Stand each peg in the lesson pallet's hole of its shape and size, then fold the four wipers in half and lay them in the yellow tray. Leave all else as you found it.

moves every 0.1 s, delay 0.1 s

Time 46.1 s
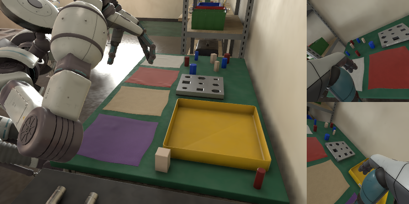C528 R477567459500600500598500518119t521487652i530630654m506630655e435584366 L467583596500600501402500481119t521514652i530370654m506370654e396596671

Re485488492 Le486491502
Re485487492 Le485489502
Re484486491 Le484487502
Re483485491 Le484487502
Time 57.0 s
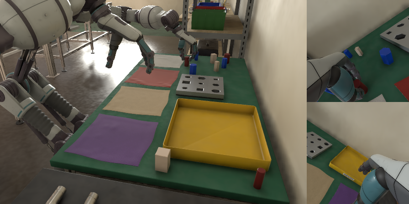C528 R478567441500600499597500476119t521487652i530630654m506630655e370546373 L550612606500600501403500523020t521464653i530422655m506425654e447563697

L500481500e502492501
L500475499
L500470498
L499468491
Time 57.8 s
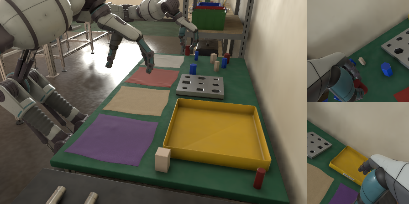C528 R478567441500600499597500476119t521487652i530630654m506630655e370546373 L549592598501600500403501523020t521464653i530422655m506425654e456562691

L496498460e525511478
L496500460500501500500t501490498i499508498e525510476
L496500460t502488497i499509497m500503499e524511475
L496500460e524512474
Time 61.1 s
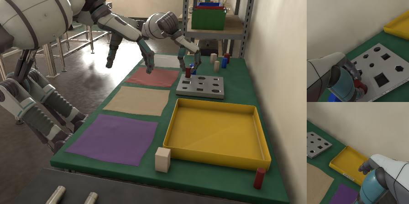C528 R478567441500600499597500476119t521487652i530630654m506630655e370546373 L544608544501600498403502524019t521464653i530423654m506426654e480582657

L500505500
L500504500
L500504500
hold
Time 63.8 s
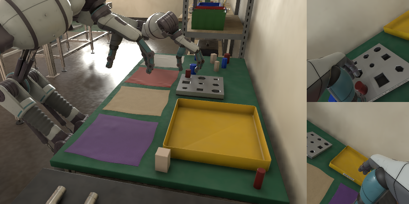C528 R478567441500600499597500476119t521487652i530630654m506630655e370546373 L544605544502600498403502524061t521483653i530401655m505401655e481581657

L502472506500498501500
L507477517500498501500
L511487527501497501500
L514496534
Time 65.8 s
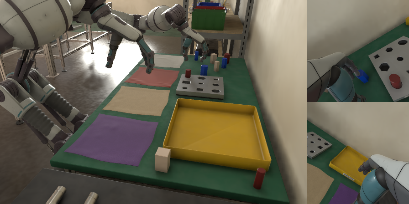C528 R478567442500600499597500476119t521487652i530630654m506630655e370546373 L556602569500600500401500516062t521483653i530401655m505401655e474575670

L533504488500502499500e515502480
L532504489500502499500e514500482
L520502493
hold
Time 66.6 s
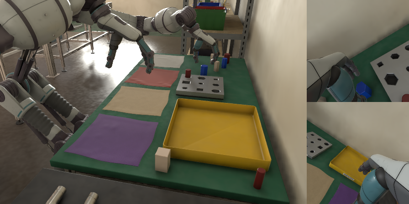C528 R478567441500600499597500476119t521487652i530630654m506630655e370546373 L568604564500600500402500518062t521483653i530401655m505401655e480576662

L501518502
L502522502
L502520502
L501513501500499500500
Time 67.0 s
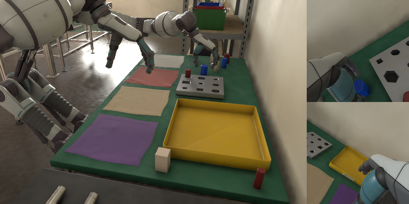C528 R478567441500600499597500476119t521487652i530630654m506630655e370546373 L569612565500600500402500518062t521483653i530401655m505401655e478579663

hold
hold
hold
L500500500
hold
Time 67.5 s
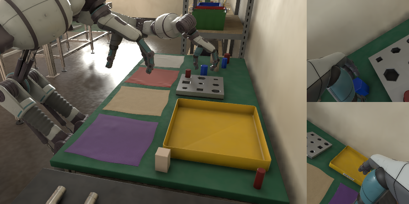C528 R478567441500600499597500476119t521487652i530630654m506630655e370546373 L569613565500600500401500517062t521483653i530401655m505401655e478579663

Lt500495500i500503500m500504500
Lt500494500i500505500m500505500
Lt500494500m500505500
Lt500496500i500505500m500505500
Lt500497500i500505500m500505500
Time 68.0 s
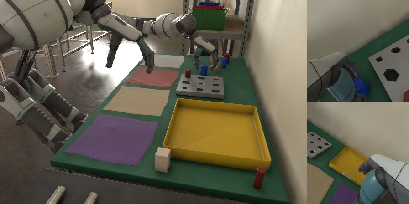C528 R478567441500600499597500476119t521487652i530630654m506630655e370546373 L569613565500600500401500517051t522477653i530406655m505407655e478579663

Lt500497500i500505500m500505500
Lt500497500i500505500m500505500
Lt500496500i500505500m500505500
Lt500496500i500505500m500505500
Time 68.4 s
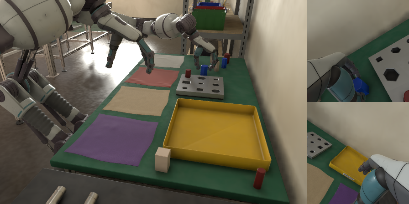C528 R478567441500600499597500476119t521487652i530630654m506630655e370546373 L569613565500600500401500517041t522474653i529412655m506413655e478579663

Lt500496500i500505500m500505500
Lt500496500i500505500m500505500
Lt499496500i500505500m500505500
Lt499501500i501500500m500505500
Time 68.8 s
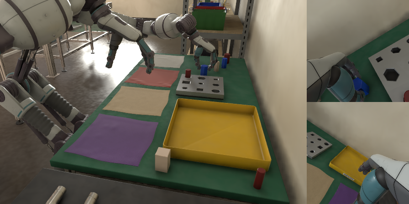C528 R478567441500600499597500476119t521487652i530630654m506630655e370546373 L569613565500600500401500517032t522471653i529417655m506419655e478579663

Lt500498499i500502499m500501499
Lt501493499i500505499m500501499
Lt501488498i500507498m500501499
Lt501491499i500505499
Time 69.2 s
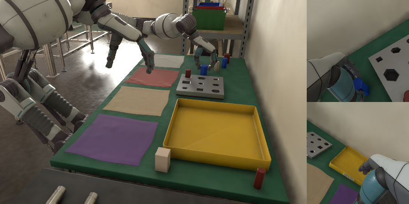C528 R478567441500600499597500476119t521487652i530630654m506630655e370546373 L569613565500600500401500517030t521470653i530418655m505420654e478579663

Lt501491498i500506498m500503499
Li499507498
hold
hold
L500497500t501491499i500508499
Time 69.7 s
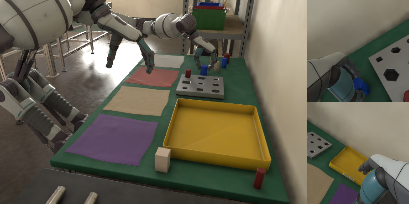C528 R478567441500600499597500476119t521487652i530630654m506630655e370546373 L569613565500600500401500517029t521469653i530418654m505421654e478579663

L500493500
L500489500t502490498
L500486500500501500500
L499483499500503500500t502489498i499508498
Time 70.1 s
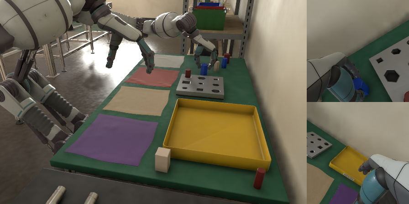C528 R478567441500600499597500476119t521487652i530630654m506630655e370546373 L569610565500600500402500517029t521469653i530418655m505421654e478578662

L499480497500506500500t502488497i499509497e503489502
L498479492500510500500
L496481486499512500500
L494488481499513501500t502489498
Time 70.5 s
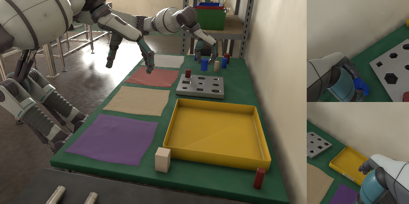C528 R478567441500600499597500476119t521487652i530630654m506630655e370546373 L568602563500600500404500528029t522468653i529418655m505421654e480574662

L494493478499513501500
L494497476500513501500
L493499475500513500500
L493499475499513500500
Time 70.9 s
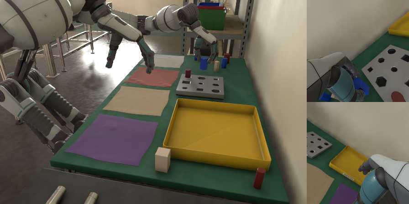C528 R478567441500600499597500476119t521487652i530630654m506630655e370546373 L566599553499600500411499545029t522469653i529418655m505421654e483575658

L493500476499513501500
L493502478499513501500e506500490
L494504480499511500500e505500492
L495506484499507500500
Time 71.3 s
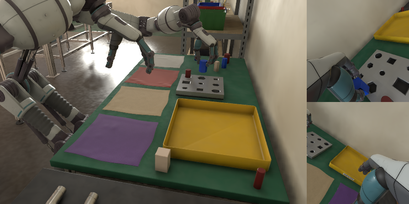C528 R478567441500600499597500476119t521487652i530630654m506630655e370546373 L563600544499600499421499561029t522469653i529418655m505421654e485575654

L496509489
L499509496500501500500
L500507499
hold
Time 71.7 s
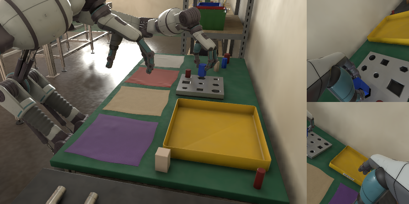C528 R478567441500600499597500476119t521487652i530630654m506630655e370546373 L562603540499600499424499565029t522469653i529418655m505421654e486577652

L500501500
hold
hold
L500501500501500501500
L500502500502499501500
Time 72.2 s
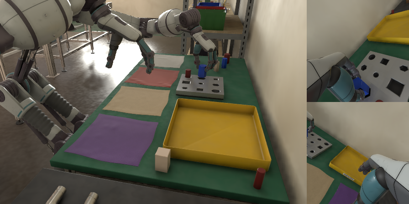C528 R478567441500600499597500476119t521487652i530630654m506630655e370546373 L562604540498600499424499565029t522469653i529418655m505421654e486577652

L501502500
L500502500
L500503500
L500504500
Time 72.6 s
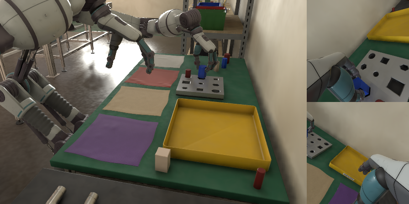C528 R478567441500600499597500476119t521487652i530630654m506630655e370546373 L562605540498600501423498564029t522469653i529418655m505421654e486577651

L500504500
L500504500
L500504500
L500505500
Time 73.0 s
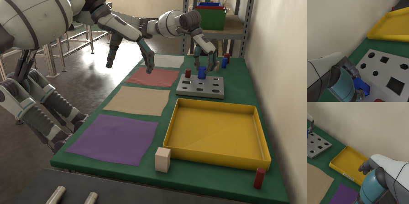C528 R478567441500600499597500476119t521487652i530630654m506630655e370546373 L562607540498600501423498564029t522469653i529418655m505421654e486578651

L499506500
L500506500
L500505500
L500505500
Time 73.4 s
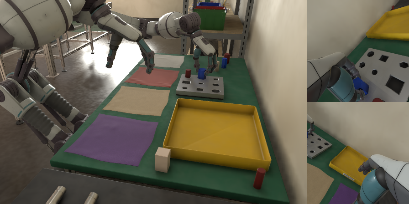C528 R478567441500600499597500476119t521487652i530630654m506630655e370546373 L562609540498600501423498564029t522469653i529418655m505421654e485579651

L500504500
L500504500
hold
hold
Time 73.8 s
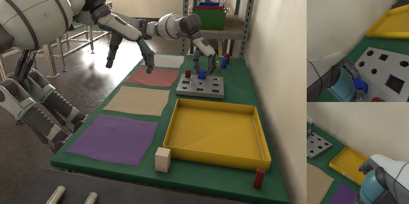C528 R478567441500600499597500476119t521487652i530630654m506630655e370546373 L562611540498600501423498564029t522469653i529418655m505421654e485580651

hold
Lt501491498i500507498m501501500
Lt500497500i500502500m500501500
Lt500501500i500499500m500499500
hold
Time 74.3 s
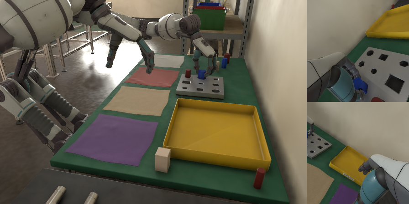C528 R478567441500600499597500476119t521487652i530630654m506630655e370546373 L562611540498600501423498564030t522469653i530417655m505421654e485580651

Lt500501500i500499500m500499500
Li500499500m500498500
Lt500503500i500497500m500496500
Lt500507500i500493500m500491500
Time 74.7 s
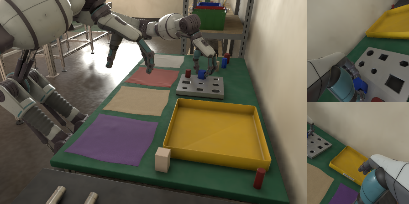C528 R478567441500600499597500476119t521487652i530630654m506630655e370546373 L562611540498600501423498564033t521471653i530416655m505419654e485580651

Lt500509500i500491500m500488500
Lt500508500i500491500m500488500
Lt500504500
hold
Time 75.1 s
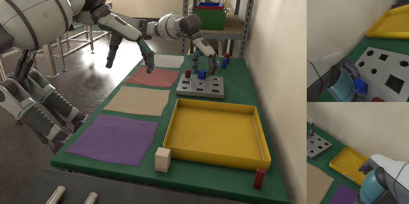C528 R478567441500600499597500476119t521487652i530630654m506630655e370546373 L562611540498600501423498564054t521480653i530406655m505406654e485580651

hold
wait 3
L500495500t500495500i500504500m501503501
L500490500i500505500m501504501
L500482500t500497500i500501500m501500500
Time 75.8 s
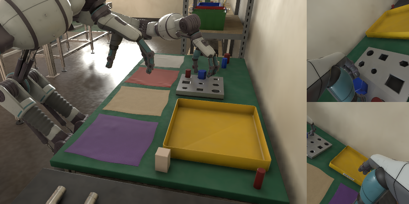C528 R478567441500600499597500476119t521487652i530630654m506630655e370546373 L562610540498600501423498564052t521478653i530406655m506405655e485579651

L500477501t500494499i500503499m500501499
L503472505500502500500t500499500i500501500m500502500
L507473511500503500500t500498500i500503500m500502500e503484505
L515480522499504500500t500495500i500505500m500503500
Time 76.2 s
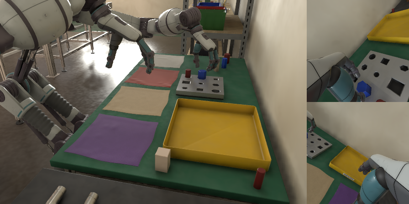C528 R478567441500600499597500476119t521487652i530630654m506630655e370546373 L562600541498600501425498566045t521474653i530409654m506407654e487574652

L521491531499505500500t500501500i500499500m500501500
L524499535500506500500i500498500
L524502535500506499500
L524502536500505499500
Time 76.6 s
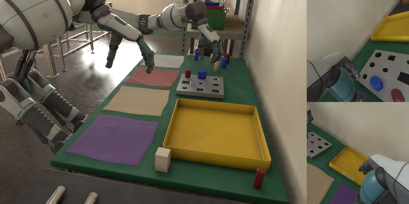C528 R478567442500600499597500476119t521487652i530630654m506630655e370546373 L571597554498600501430498571045t521474653i530409655m506409654e485572657

L524502536500505499500
L523502535500506500500e497494507
L523503535499506500500e498494506
L523502534499505499500
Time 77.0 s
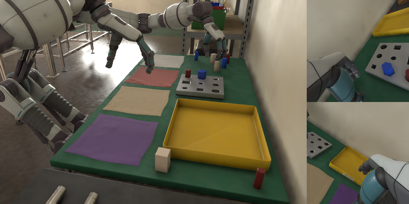C528 R478567441500600499597499476119t521487652i530630654m506630655e369546373 L581597569499600500436499577046t521475653i530409655m506409655e483570660

L521503531500505499500
L517504525501504499500
L513506519500503500500
L508509512
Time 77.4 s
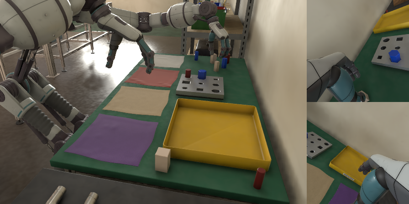C528 R478567441500600499597500476119t521487652i530630654m506630655e370546373 L589599581500600500441500581046t521475653i530409655m506409655e483570660

L504510506
L501507501
L500502500501500499500
hold
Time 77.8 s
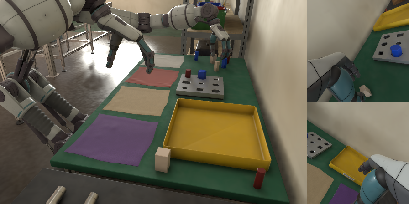C528 R478567441500600499597500476119t521487652i530630654m506630655e370546373 L591602583499600499442500581046t521475653i530409655m506409655e483571660

L500500500
L500501500
L500504500
L500507500
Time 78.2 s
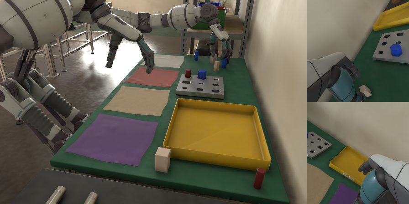C528 R478567441500600499597500476119t521487652i530630654m506630655e370546373 L591602583500600500442500581046t521475653i530409655m506409655e483571660

L500512500
L500516501500501500500
L501518501
L501516501500501500500
